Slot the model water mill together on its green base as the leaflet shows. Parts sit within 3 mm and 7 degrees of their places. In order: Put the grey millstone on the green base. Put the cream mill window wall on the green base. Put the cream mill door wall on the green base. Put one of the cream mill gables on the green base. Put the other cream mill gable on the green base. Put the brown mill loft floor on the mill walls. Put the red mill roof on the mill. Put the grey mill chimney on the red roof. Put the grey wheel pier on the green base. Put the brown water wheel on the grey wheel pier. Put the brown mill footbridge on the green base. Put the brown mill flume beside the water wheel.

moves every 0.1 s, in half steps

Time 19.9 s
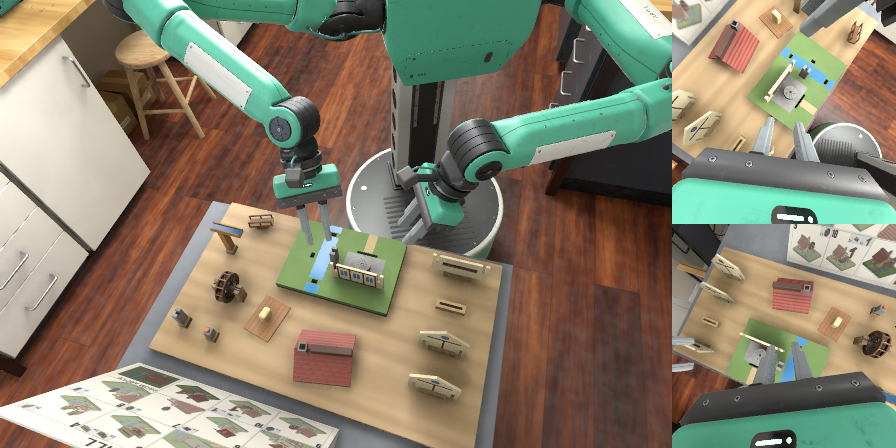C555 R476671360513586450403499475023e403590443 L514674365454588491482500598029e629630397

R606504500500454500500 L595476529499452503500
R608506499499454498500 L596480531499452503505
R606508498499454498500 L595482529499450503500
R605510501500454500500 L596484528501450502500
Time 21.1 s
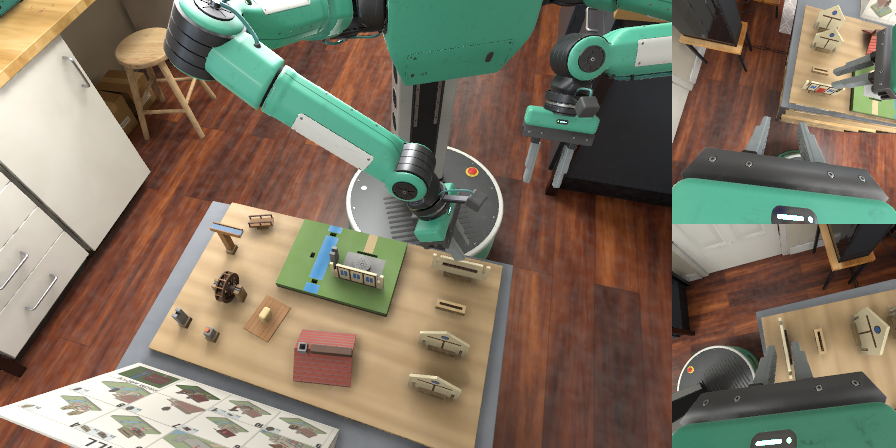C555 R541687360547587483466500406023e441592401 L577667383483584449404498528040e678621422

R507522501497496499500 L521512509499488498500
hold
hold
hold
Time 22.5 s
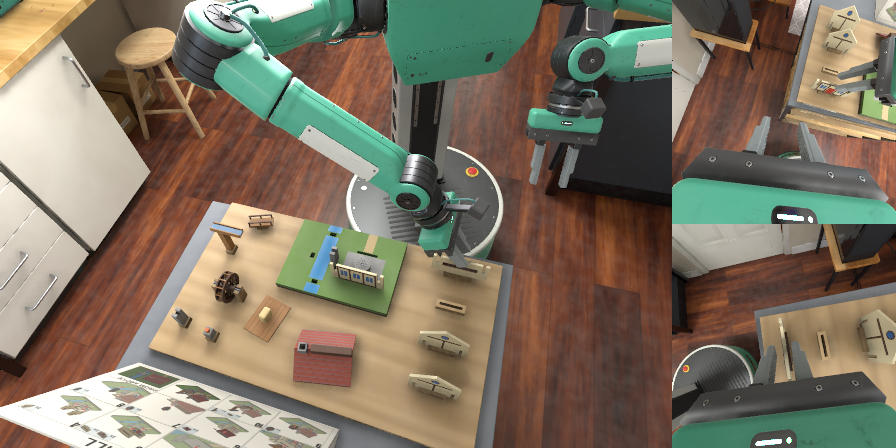C555 R542692359547586483468499405023e443594399 L579669384487584448403499523040e679622422

R501530502502500499500
R501526502e503524489
R499514503e499520494
Re496510497
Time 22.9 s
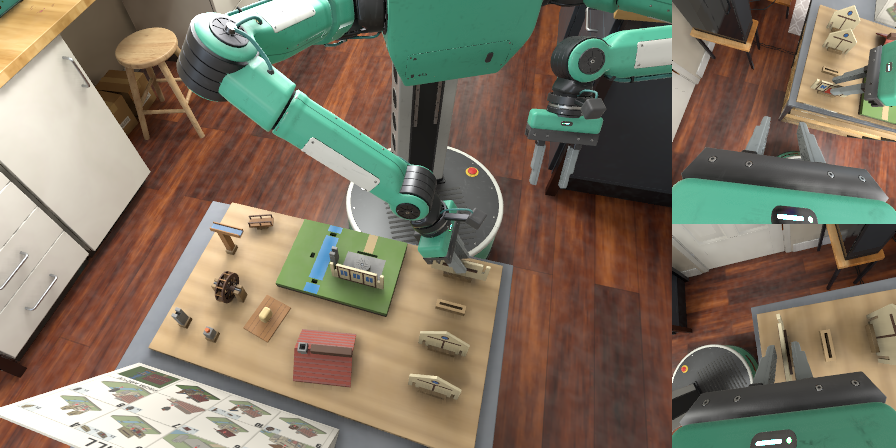C555 R542697359548586484468500405023e443597397 L579669384487584448403499523040e679622422

hold
R501498502498500501477
hold
R500498500500500500500
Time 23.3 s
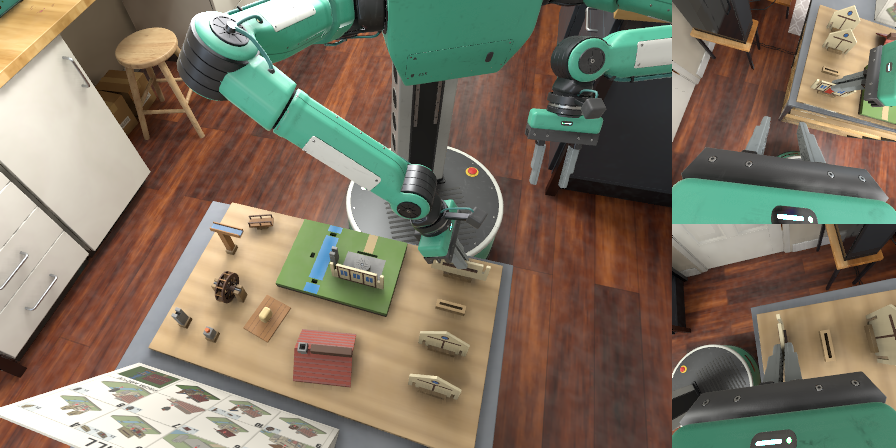C555 R542697359547586483468499405004e444597397 L579669384487584448403499523040e679622422

hold
hold
R499498503
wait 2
R501486502
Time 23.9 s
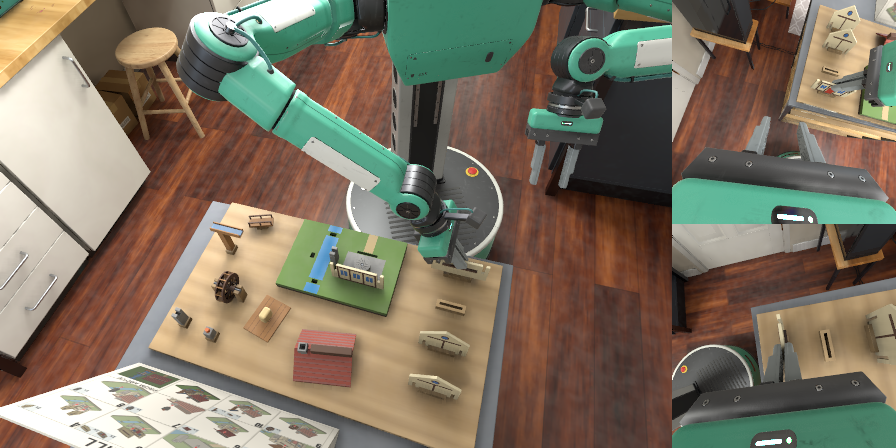C555 R542697359548586483468500405004e443597397 L579669384487584448403499523040e679622423

R497472504
R483460507
R465458512
R442466519
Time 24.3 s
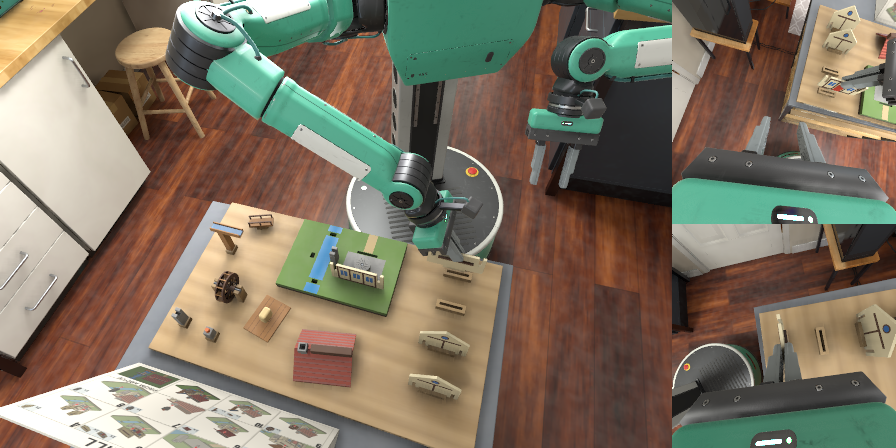C555 R538689360548586483468499405004e438594402 L579669384487584448403499523040e679622422

R421476526e419512552
R413484528e422508557
R410490527e431500562
R411496529e438498562
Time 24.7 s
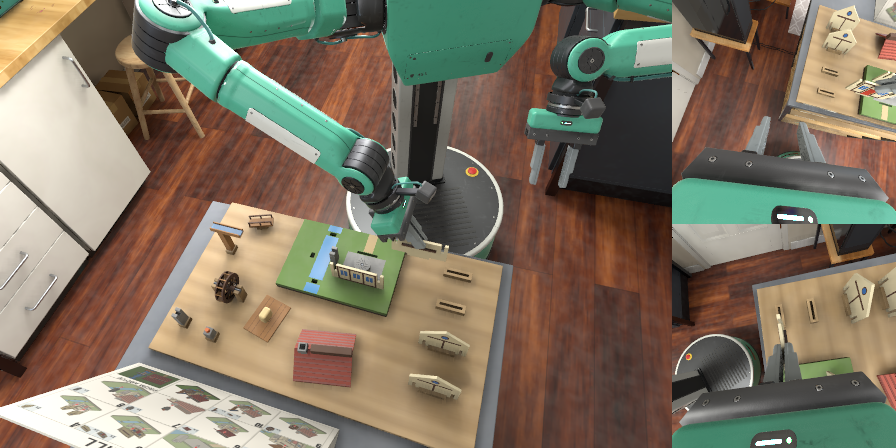C555 R519686366548586483468499405004e420594415 L579669384487584448403499523040e679622423

R411500529e440504566
R414506525
R422514523
R446522517
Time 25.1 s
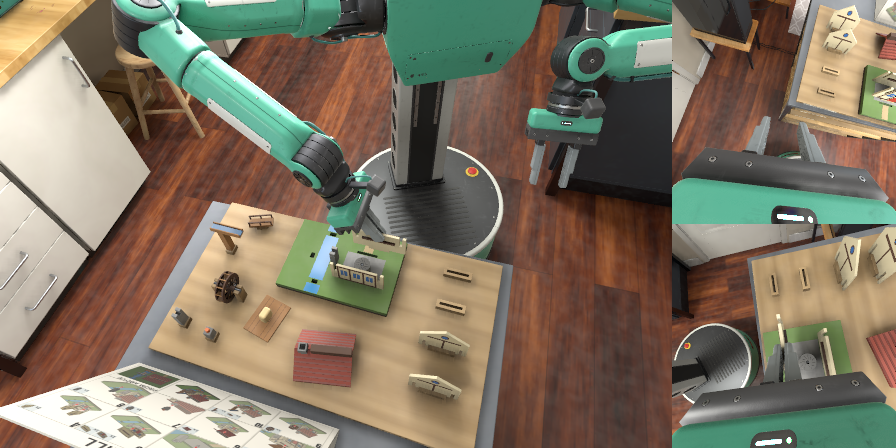C555 R500687371548586483468499405004e406599430 L579669384487584448403499523040e679622423

R470526511
R489518506
hold
R501498502
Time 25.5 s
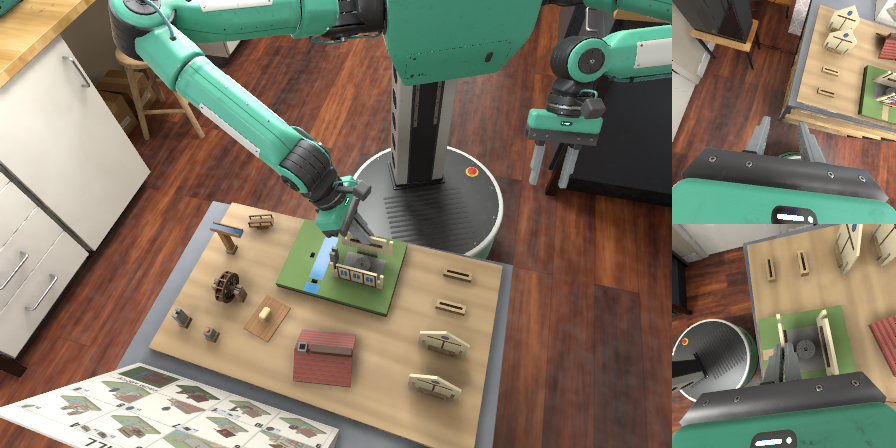C555 R496691372547586483468499405004e404602433 L579669384487584448403499523040e679622423

hold
hold
R500502500
R499506498
R500508500
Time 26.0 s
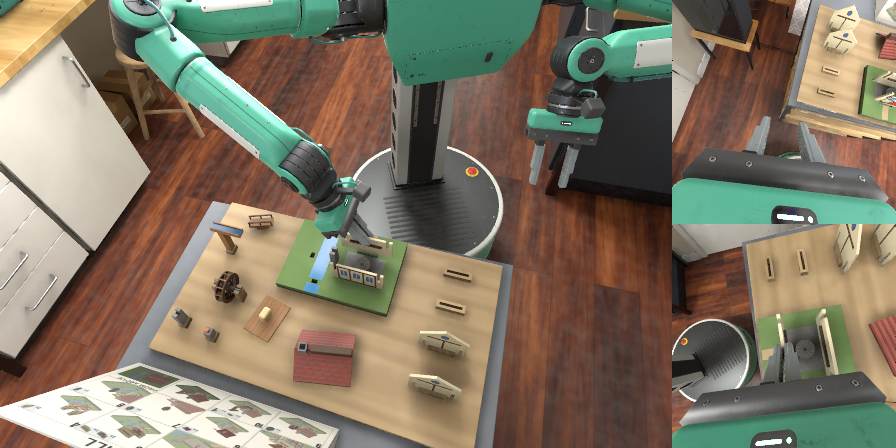C555 R496692372547586483468499405004e404602432 L579669384487584448403499523040e679622422

R501508502
R501508502
R501506502
R499506503
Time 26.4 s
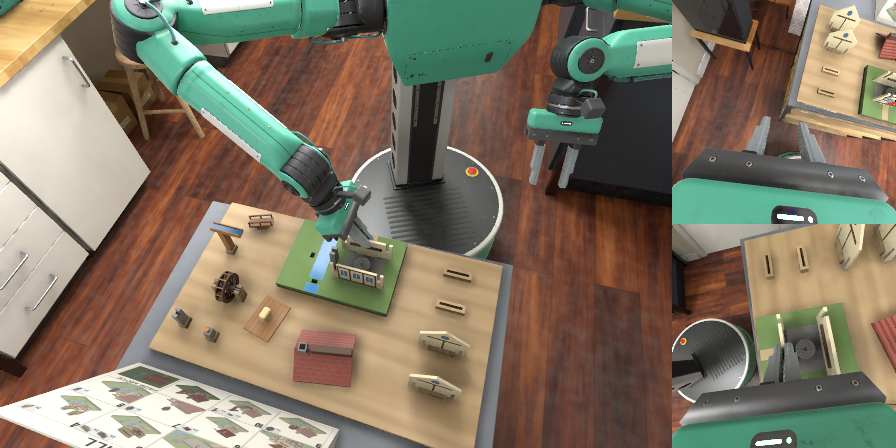C555 R496694372547586483468499405004e404602431 L579669384487584448403499523040e679622422

R499506503
R501504502
hold
hold
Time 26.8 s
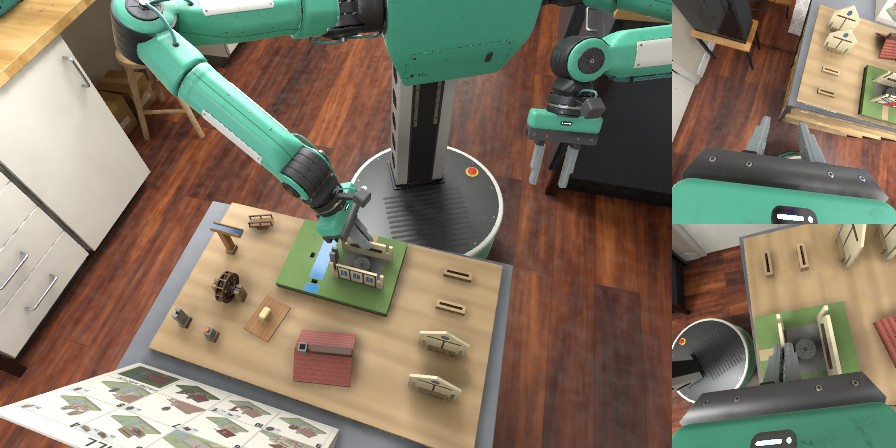C555 R496695372547586483468499405004e405602431 L579669384487584448403499523040e679622423

hold
hold
hold
R502500504
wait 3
R502500504500502500510
